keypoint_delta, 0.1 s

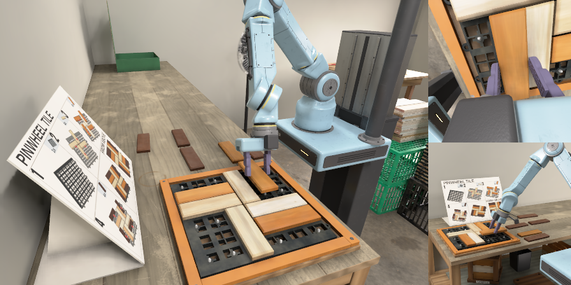R 136 382 613, 2 92 -39, -94 -12 -32, 45. Base. Camera 1304, 0 44 90, 100 0 0

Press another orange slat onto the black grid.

R501506494491500499509502505
